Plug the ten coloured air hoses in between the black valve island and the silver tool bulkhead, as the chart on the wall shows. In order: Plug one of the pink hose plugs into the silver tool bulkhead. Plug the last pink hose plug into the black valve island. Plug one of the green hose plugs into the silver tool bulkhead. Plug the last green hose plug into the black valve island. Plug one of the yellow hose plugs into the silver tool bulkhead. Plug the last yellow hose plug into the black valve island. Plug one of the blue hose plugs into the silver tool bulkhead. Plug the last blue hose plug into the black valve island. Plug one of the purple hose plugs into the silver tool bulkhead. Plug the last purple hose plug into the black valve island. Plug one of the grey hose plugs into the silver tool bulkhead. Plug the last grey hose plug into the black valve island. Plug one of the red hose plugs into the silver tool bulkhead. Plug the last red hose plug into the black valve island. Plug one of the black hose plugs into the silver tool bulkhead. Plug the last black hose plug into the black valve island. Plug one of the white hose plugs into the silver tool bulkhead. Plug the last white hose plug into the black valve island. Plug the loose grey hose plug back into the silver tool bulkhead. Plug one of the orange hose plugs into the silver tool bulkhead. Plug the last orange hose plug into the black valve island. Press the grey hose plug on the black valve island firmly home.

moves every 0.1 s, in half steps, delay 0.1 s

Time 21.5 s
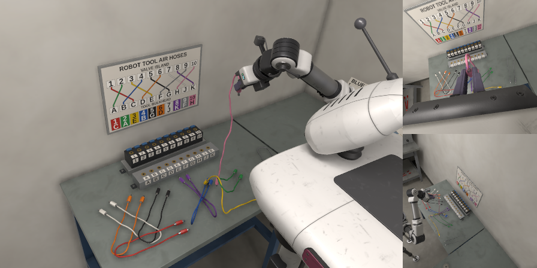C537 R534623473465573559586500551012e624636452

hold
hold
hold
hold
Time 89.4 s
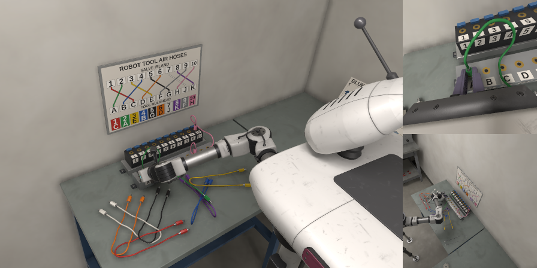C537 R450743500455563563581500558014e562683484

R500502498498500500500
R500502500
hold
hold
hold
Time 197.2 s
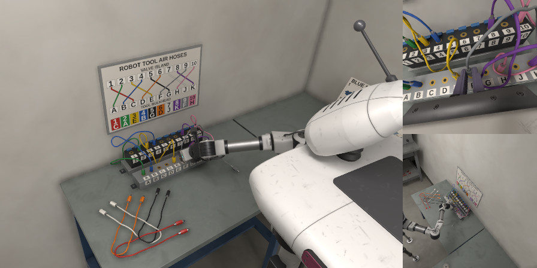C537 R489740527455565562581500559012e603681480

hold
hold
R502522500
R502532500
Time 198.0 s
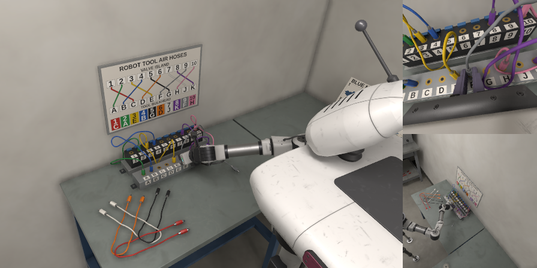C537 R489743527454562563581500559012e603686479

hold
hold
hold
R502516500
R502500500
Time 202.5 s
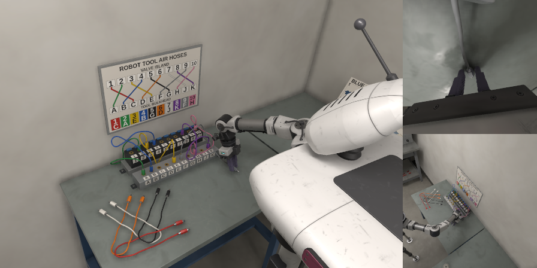C537 R549756524526595483555500583024e599669480

hold
R500500500500500500476
hold
hold
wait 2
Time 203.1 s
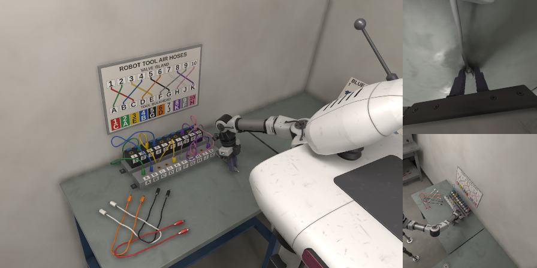C537 R549756524526595483555500583015e599669480

hold
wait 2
R498478500502500502500
R498452500504502508500
R492422504511506517500
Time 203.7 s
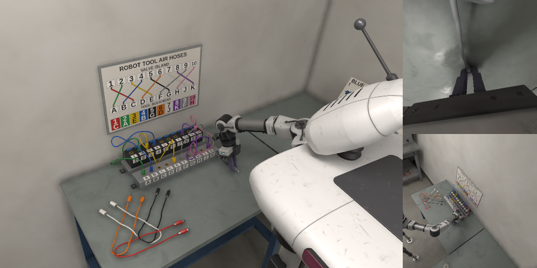C537 R549755524526595483555500583014e600668479

R483406511520510527500
R463402522528512536500
R445410527534514542500
R441418521539516546500
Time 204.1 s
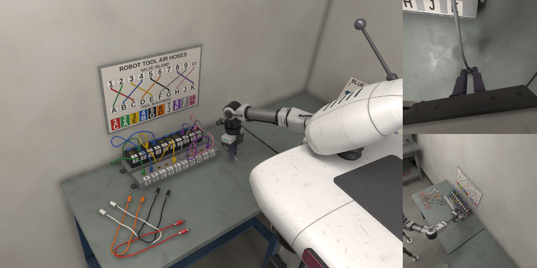C537 R545737527507600495560499580014e609659473

R445422511541516548500
R452426503543516548500
R452430503543514544500e562508458
R443440523536512536500e533532488
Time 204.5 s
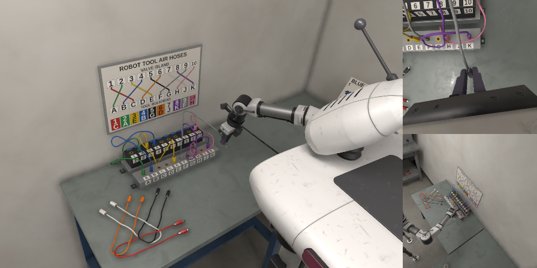C537 R534720530475594525570499572014e622653464

R433452552530510528500e495530516
R422462577525510523500
R417466587523508521500
R415472591523508519500
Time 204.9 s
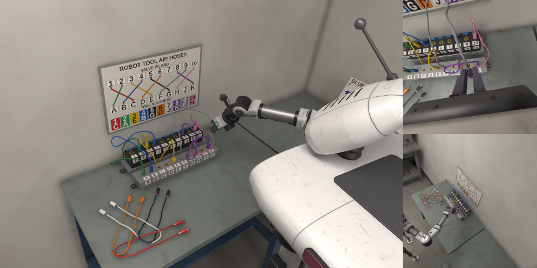C537 R520709539459578547575500566014e622658466

R419480593523508517500
R427504586523508515500
R438528576523508515500
R455554557519506513500
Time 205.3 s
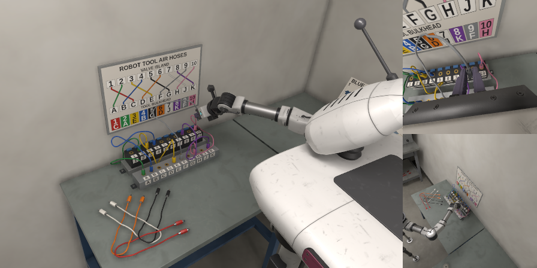C537 R503705557453564560579500562014e608664475

R472568540515506509500
R487572523508504506500
R495566510504502504500
R498550502502500502500
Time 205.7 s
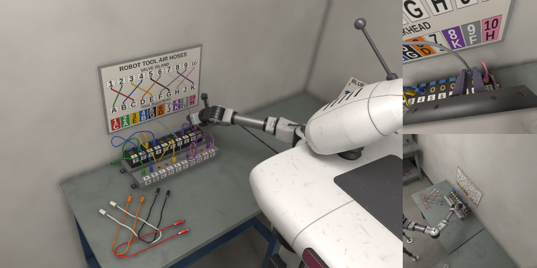C537 R496718566451554568581500558014e602677480

R498534500e496520502
R500518500
hold
hold
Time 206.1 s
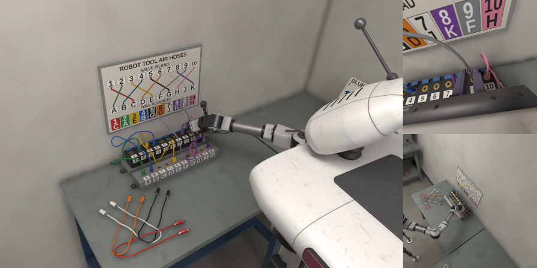C537 R495725566451553569581500558014e602682480

hold
hold
hold
hold
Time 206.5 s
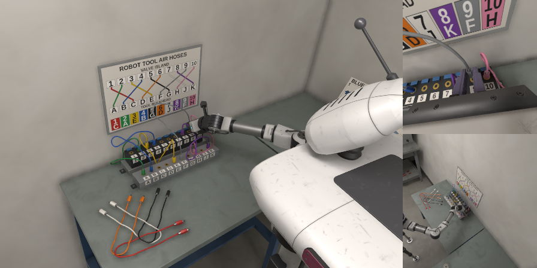C537 R495725566451553569581500558014e602682480

hold
R500508502502500502500
R500514504
R500520504
R498520502500500502500
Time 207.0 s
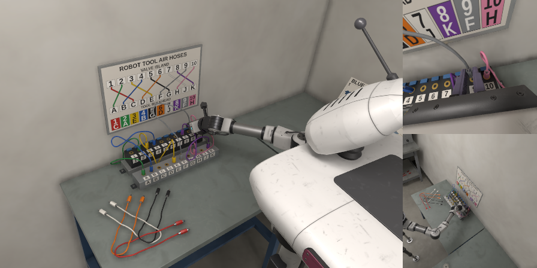C537 R495727567450552569581500558014e602684480

R498522500
R500522500
R500516498
R500514500
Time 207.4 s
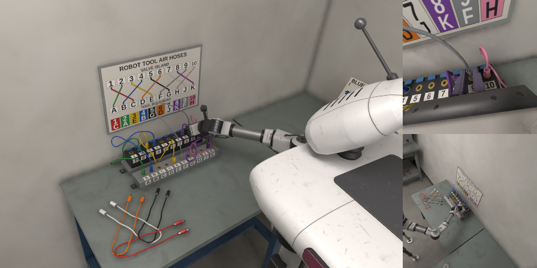C537 R495730567450552569581501558014e602688480

hold
hold
R500522500
R500534500
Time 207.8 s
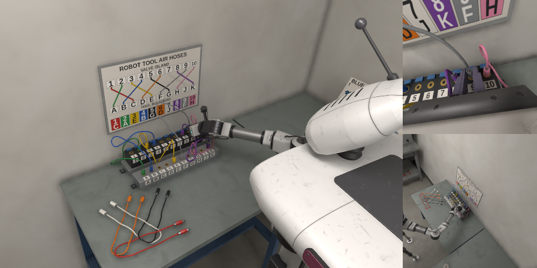C537 R495731567450551570581501558014e602689480

R500538500
R500542502e492508502
R500534502e494500502
R500534500
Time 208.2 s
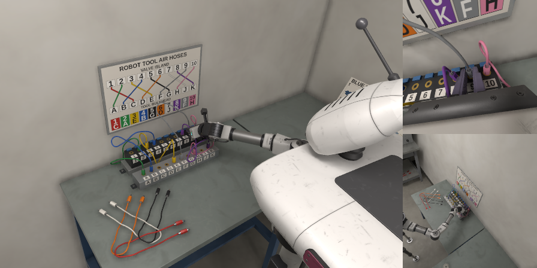C537 R495733567449549570581501558014e602692479

hold
hold
R500516500
R500500500
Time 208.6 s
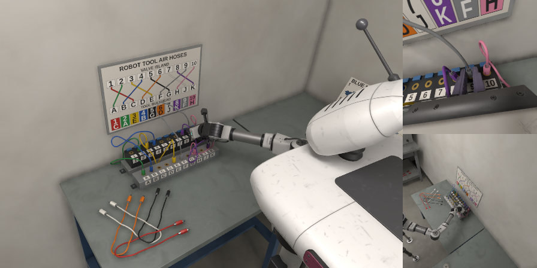C537 R495733567449549570581501559014e602691479

R500498500
hold
hold
R500500500500500500510
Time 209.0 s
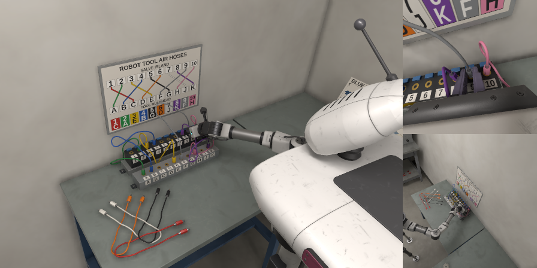C537 R495733567450552569581501558014e601689480

R500502500500500500507
hold
hold
hold
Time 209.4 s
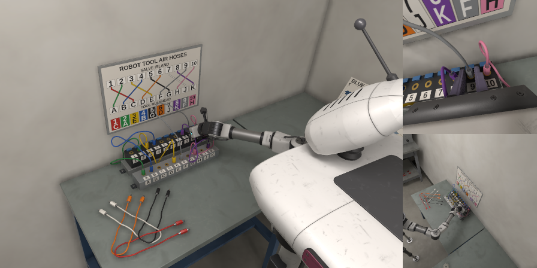C537 R495733567450552569581501558021e601689480

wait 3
R500492500
R498486500500500498500
R498488500
hold
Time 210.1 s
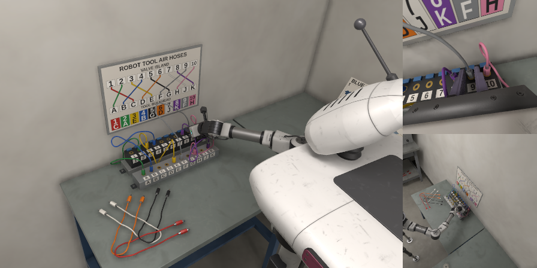C537 R495732567450552569581500558021e601688480

hold
hold
R500500500500500500479
hold
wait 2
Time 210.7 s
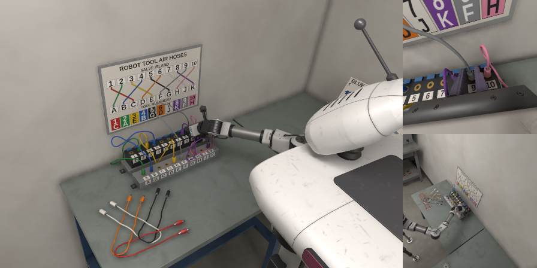C537 R495731567450552569581500558021e601687480

hold
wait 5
R498502498
hold
hold
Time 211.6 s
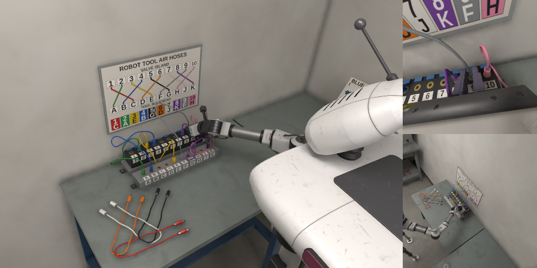C537 R495731567450552569581500558014e601688480

R498502498500500500500
R498506498
R498516498
R498522500
R498530500
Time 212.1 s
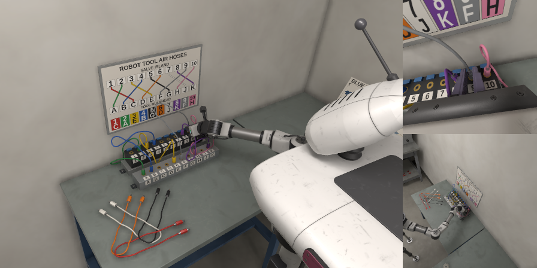C537 R495731567451551570581499558014e601689480

R498532500
hold
hold
R498516500
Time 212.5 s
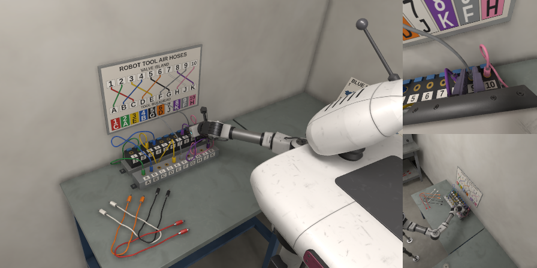C537 R495731567450549571581499558014e602691480

R498502500e494472504
R498498498e494474504
hold
hold
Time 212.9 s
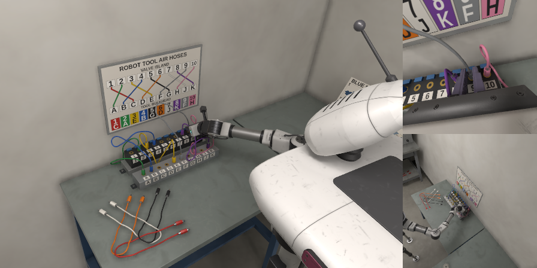C537 R495731567450552570581500558014e601687480

hold
hold
R498500498500500500510
R498502498
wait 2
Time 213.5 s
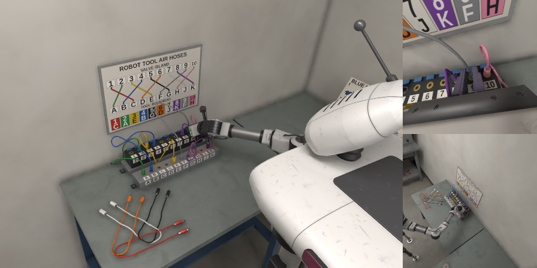C537 R495731567451552570582499558015e601687480

hold
hold
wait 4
R502500502
hold
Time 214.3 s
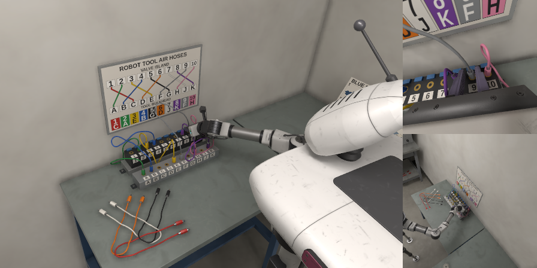C537 R495732567451552570581500558024e601687480

hold
hold
R507484486498498500500
R516464467498496498500
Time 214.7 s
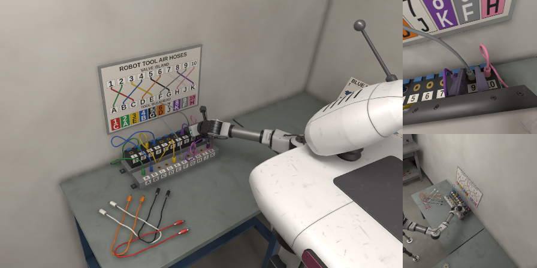C537 R495732567451552570581500558024e601687480

R525440445494490496500
R526428426490484493500
R525426410485476487500e546384465
R518432401481470483500e536384462
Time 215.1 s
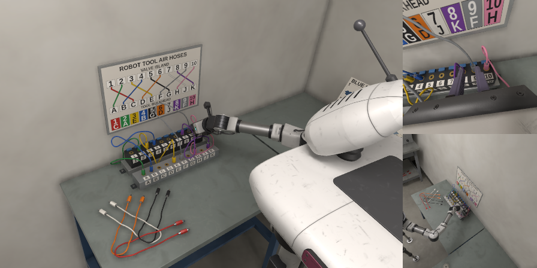C537 R500721557448556564577500563024e610676476

R510456391479464479500e526414466
R499484382477460475500e515452477
R491512376478458471500
R485526373478458469500
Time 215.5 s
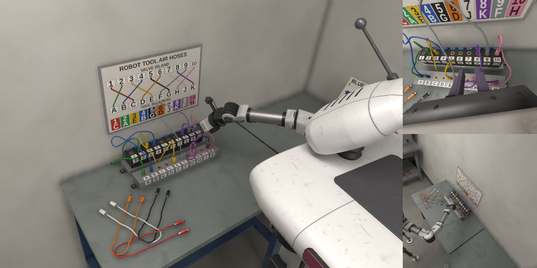C537 R503711534444571543560499580024e616658470

R485532371480458467500
R483534369484456465500
R483534369488456465500
R483536371488458465500e451500525
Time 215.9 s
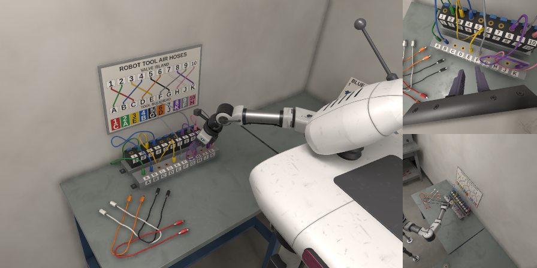C537 R500717508454587517533499594024e613655470

R485538373492458462500e444512531
R485540375494458462500
R485542375498458464500e417500529
R485542375500460464500e406512531
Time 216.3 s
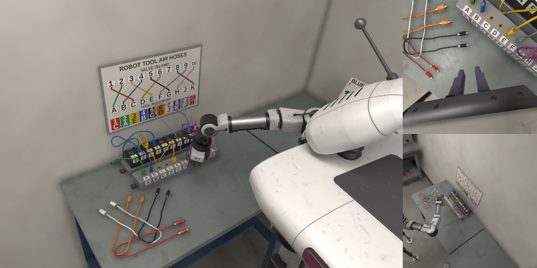C537 R497725481476597501503499600024e601654475

R485544377504460466500e393512528
R483544379506460466500
R485542381508462467500
R486538389508464469500
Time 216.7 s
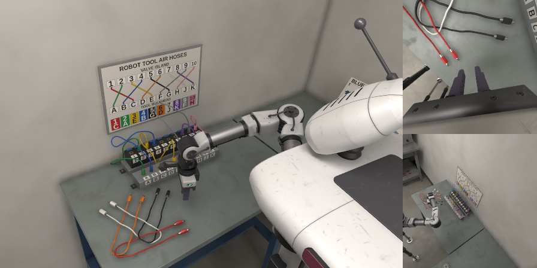C537 R495734455501600501474499596024e579655480

R489530412509470475500
R493520438507480484500
R496510466504490492500
hold
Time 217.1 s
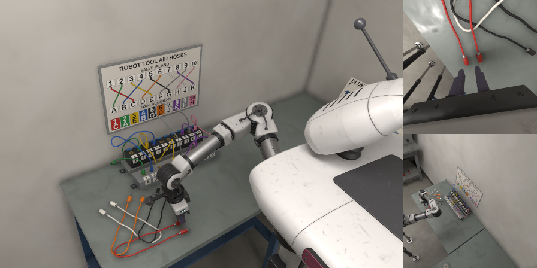C537 R493740436517598510454500589024e554654478

hold
hold
R502510502507500488500
R506524502515500473500
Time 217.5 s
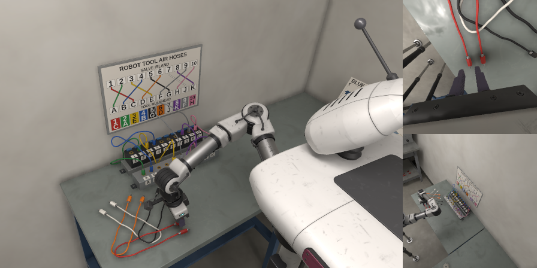C537 R492741434519598510452500588024e552655478

R506536502522500459500
R508542502523500453500
R508544502522500459500
R506542502516500469500
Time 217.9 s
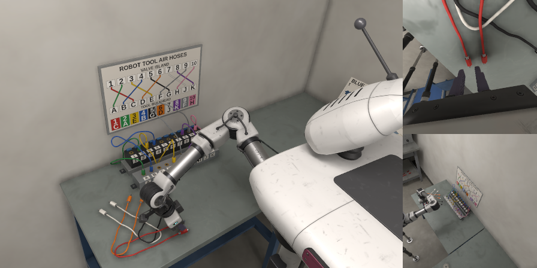C537 R494748435543587523452500588024e533658472

R502534502511500483500
R500526500506500492500
R500516500
hold
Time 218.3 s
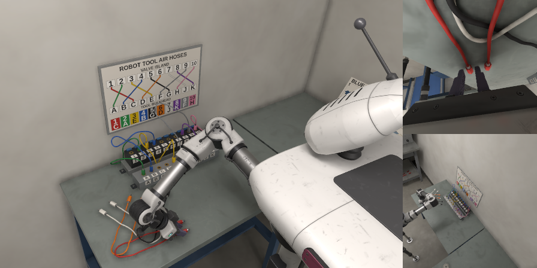C537 R495755435556577530452500588024e523664468

hold
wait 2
R500500500500500500476
hold
hold
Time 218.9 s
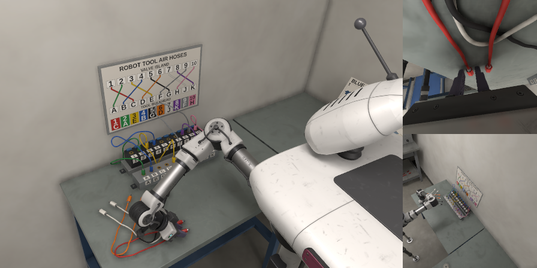C537 R495756435556577531452500588024e522665467

hold
hold
hold
hold
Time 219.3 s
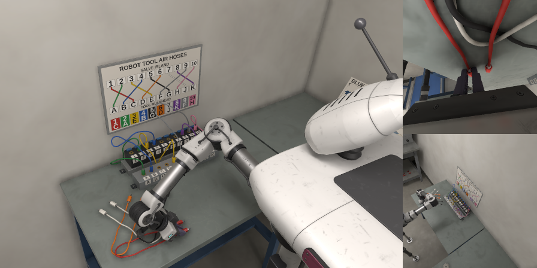C537 R495756435556577531452500588012e522665467

hold
R500478500498502502500
R500452500496504506500
R496422498493508516500
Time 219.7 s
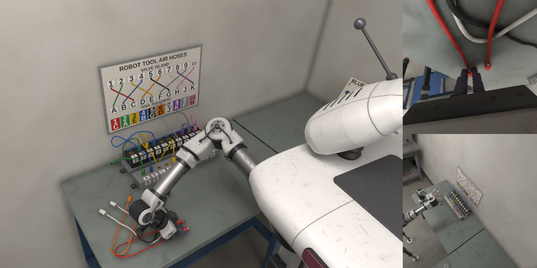C537 R495753435555578529453500588012e523664468

R490402495489514525500
R475392487486520531500
R461392482486524535500e571472522
R449390477486526539500e559488519
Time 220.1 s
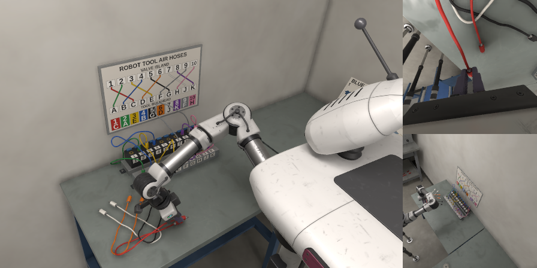C537 R491732433542589517463499593012e536651471

R443392475488526541500e547498517
R438392473490526541500e533500512
R438392473490526541500e524496507
R438392473492526542500e514502505
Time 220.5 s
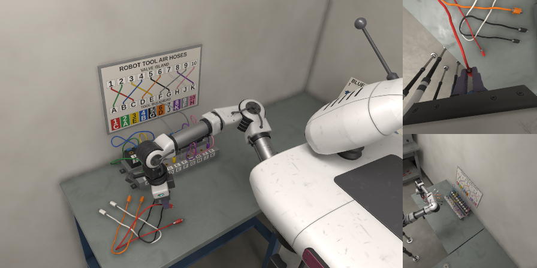C537 R479709428516599504481499598012e546649474

R441390475496526542500e508492500
R443390475498524542500e502486494
R447388477500522542500e496488492
R459384480500520540500e502482492
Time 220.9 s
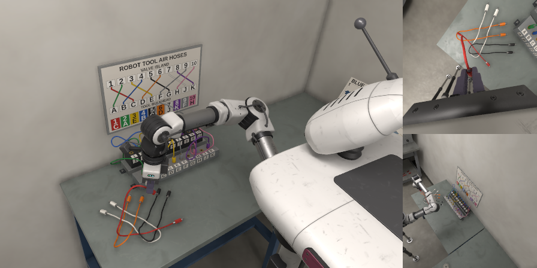C537 R467686422486599501499499600012e548647474

R471380488502516538500e500482492
R479376491504514536500e497480490
R484376493504514534500e503470486
R486376495504514532500e509458479
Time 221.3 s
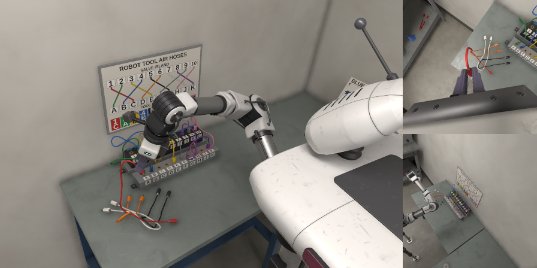C537 R461661420460592505512499599012e547644472

R488374495506512532500e493470480
R490378495506512532500e487474481
R488388495508512530500e497464476
R490410495507510524500e503464478
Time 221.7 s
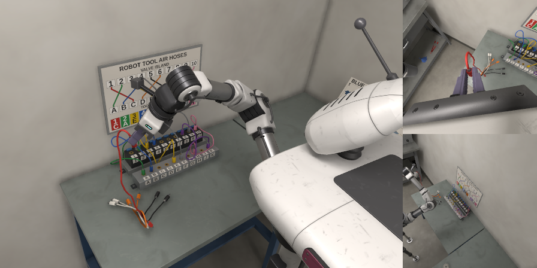C537 R459635419442580512521500598012e546637468

R494434496505506518500e493482484
R496466500e492498494
R498490502500500504500
R500500500500500502500
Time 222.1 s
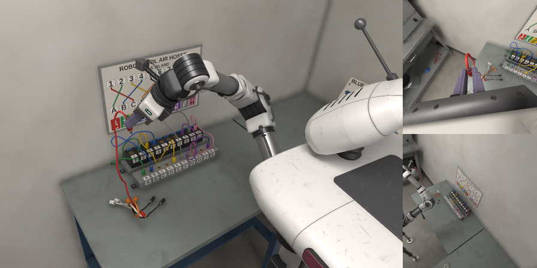C537 R458623418434574517525500597012e545632464

hold
hold
R500500500
hold
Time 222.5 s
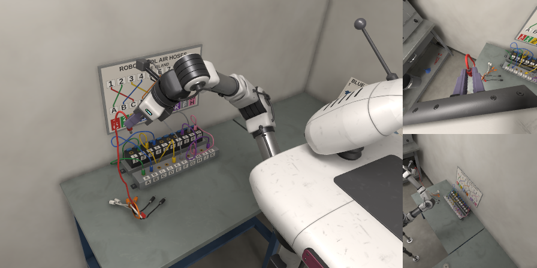C537 R458624418434573517525500597012e546632464

hold
hold
hold
hold
